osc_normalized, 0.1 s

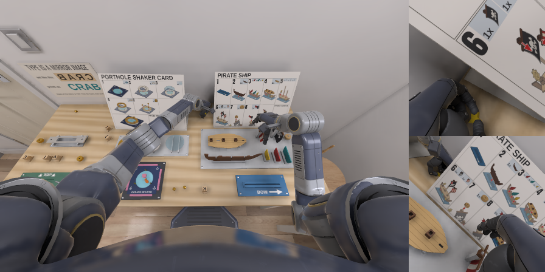R 452 -257 143, 0 0 -100, 98 18 0, 96, tips 15 -12 123, 21 106 124, 4 106 125, -13 107 122, -28 104 102. L 679 -8 -5, 1 0 -100, -87 49 -1, 2, tips 18 -33 106, 19 -58 107, 7 -43 73, -10 -40 65, -21 -39 59. Base. Head 0 58. Camera 102 -1 666, 53 0 -85, 0 -100 0

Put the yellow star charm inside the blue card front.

[0.000, 0.000, 0.000, 0.000, 0.000, 0.000, -1.00, 0.000, 0.000, 0.000, 0.000, 0.000, 0.000, 0.000, 0.000, 0.000, 0.000, 0.000, 0.000, 0.000, 0.000, 0.000, 0.000, -0.003, 0.022, 0.000, 0.000, 0.000, 1.00, 0.000, 0.000, 0.000, 0.000, 0.000, 0.000, 0.000, 0.000, -0.006, 0.000, 0.000, -0.007, 0.000, 0.000, 0.000, 0.000, 0.000, 0.000, 0.000, 0.000]
